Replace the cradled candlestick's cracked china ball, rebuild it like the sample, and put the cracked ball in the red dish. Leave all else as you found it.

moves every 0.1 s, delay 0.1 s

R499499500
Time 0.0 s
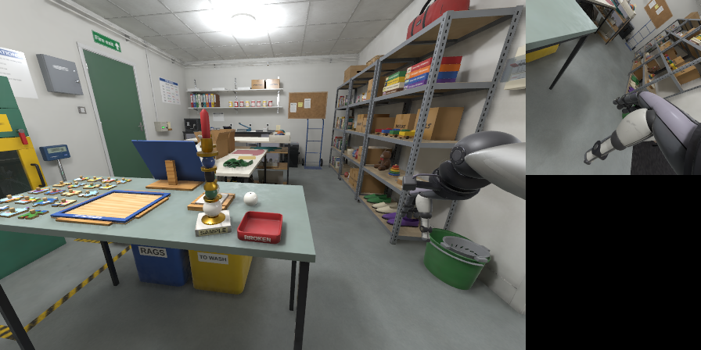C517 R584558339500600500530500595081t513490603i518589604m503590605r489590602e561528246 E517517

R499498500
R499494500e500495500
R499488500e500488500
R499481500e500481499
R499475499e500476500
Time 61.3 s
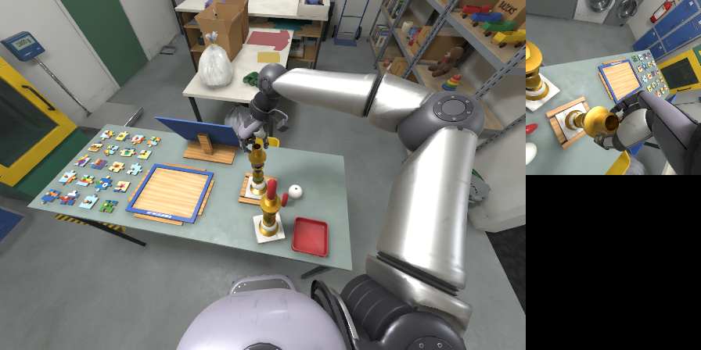C557 R493605340528596500404528500026t512513605i513565605m506536562r492534555e561545299 E495557

hold
hold
R499499499
hold
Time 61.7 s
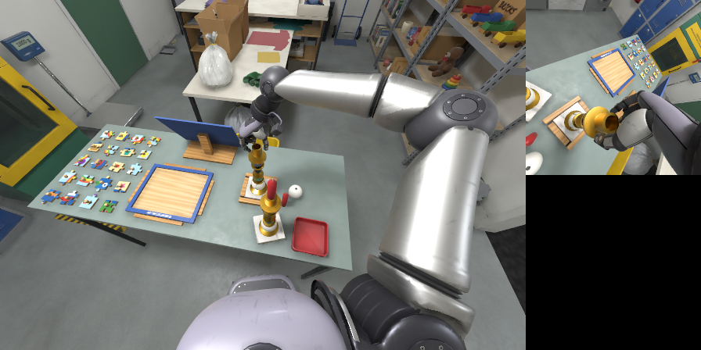C557 R493605340527596497404527510026t512513605i513566605m506536562r492534555e562545298 E495557

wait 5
Rt500509500i500492500
Rt500512500i500488501
Rt500512500
Rt501502499i501499499
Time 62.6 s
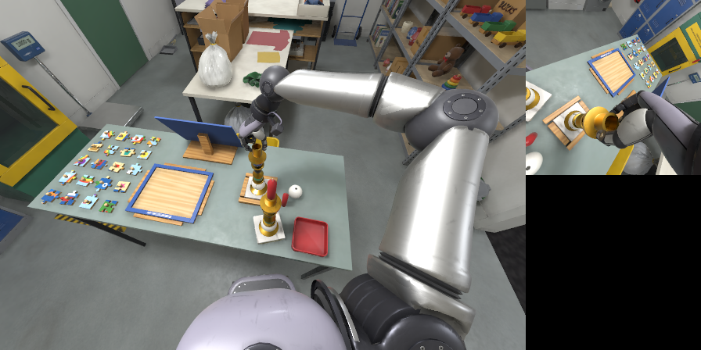C557 R493604340527596497404527510017t512519605i512560606m506536562r492534555e562545298 E495557

Rt501507498i502493498m500500498r500500498
Rt501512496i502488496m500500497
R499499499500496500500t501513497i501487497r500500497
R498499498500489500500t501515496i501485496m500500497
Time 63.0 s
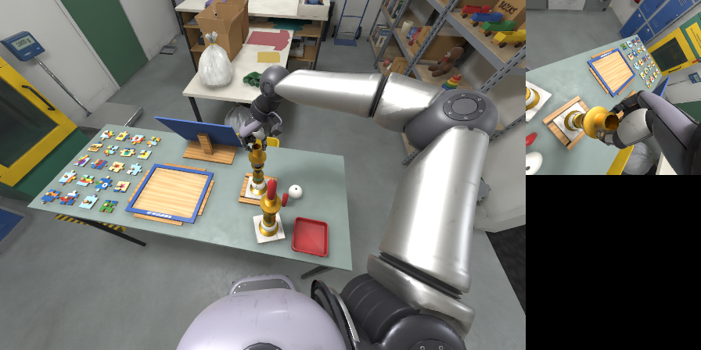C557 R493605340527596497404527509016t513520604i513559605m506537560r492534553e562545298 E495557

R498499498500476500500m500500497r500500498
R499499497500459499500r500500498
R499499496500444499500m500500497r500500498
R499499496500433500500t498514497r500500498e480519514
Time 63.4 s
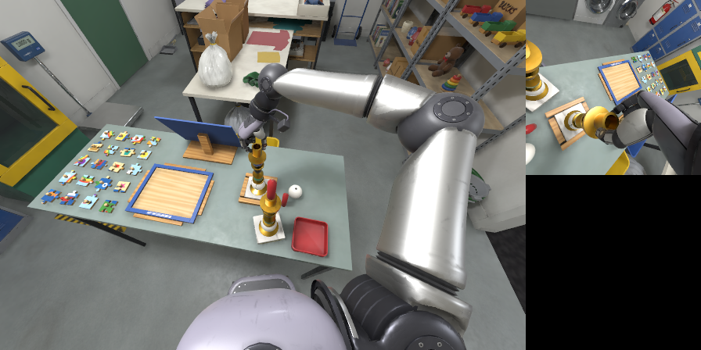C557 R493605340527596507407528474015t516520604i512559605m506537557r492534551e560548300 E495557

R500499496500428500500e477518514
R501499497500425500500t495514497m500500498r500500498e475515512
R501499498500424500500
R500500499500424500500t492512497m500501498r500501498
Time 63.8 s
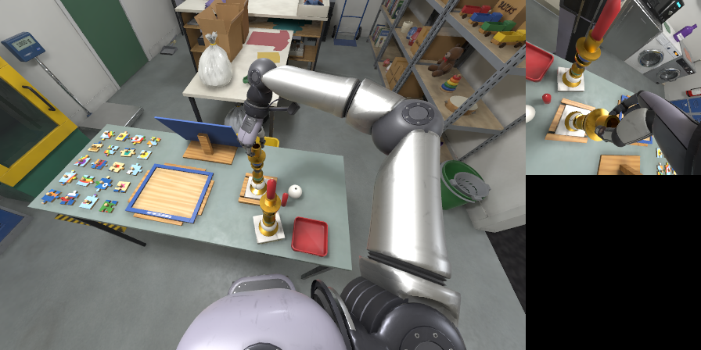C557 R494604340513596525454528416010t517524604i512556604m506537554r492534549e552553305 E495557

R500500500500424500500t493511497i502487497
R500500501500424499500t497509497i502490497e480503504
R500500499500425499500t501509497i501495499r500501499
R500499498500428499500
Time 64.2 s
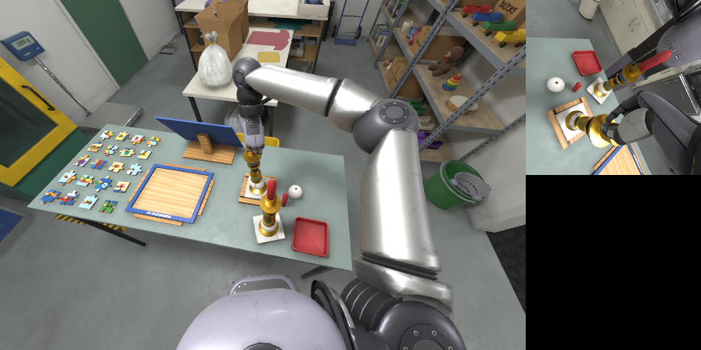C557 R494604340490596526531528409000t514533602i515544601m506538553r492535547e546553305 E495557

R500498499500437499500i500498500r500501499
R499498499500458499500t498505499i500497500
Rt498505499i500496499
Rt496491503i498508503m499499509r500498509
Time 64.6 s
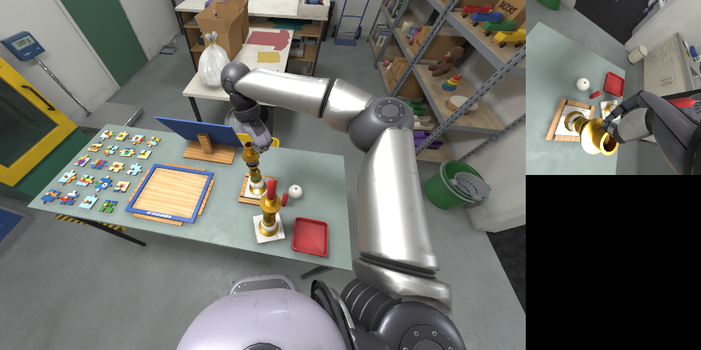C557 R494604340478596517574527438000t516535602i514544603m506538553r492536547e545552305 E495557

Rt496488504
R497500498501499500500t495486503
Rt495487503m500501503
Rt496489501i500501500m500500501
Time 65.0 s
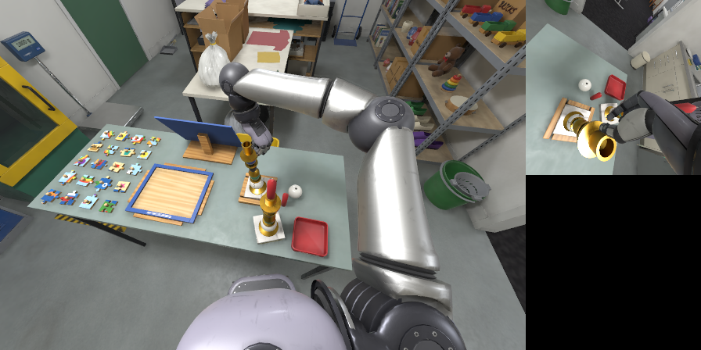C557 R494604340478596516575527440005t513527605i513552605m505536562r492534555e545552305 E495557

R498499499500500500500t496491501
hold
hold
R498499500t498496500
